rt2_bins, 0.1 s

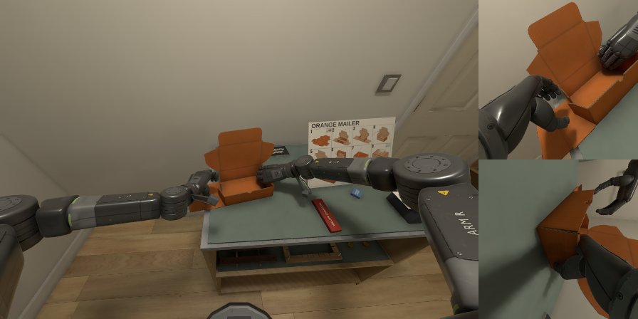R 629 -129 837, 71 14 -69, -28 95 -10, 4, tips 14 45 122, 21 65 123, 4 63 125, -12 62 121, -28 66 109. L 515 107 896, 37 -23 -90, -91 10 -40, 52, tips 15 -13 124, 21 -80 125, 4 -80 125, -12 -81 122, -27 -83 109. Base. Head 0 38. Camera 95 1 1396, 76 0 -65, 0 -100 0

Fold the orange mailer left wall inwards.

0 128 128 128 128 128 128 255 128 128 128 128 128 128 128 128 128 128 128 128 128 128 128 120 135 124 128 120 139 117 128 128 128 128 128 128 128 128 128 128 128 128 128 128 128 128 128 128 128 128
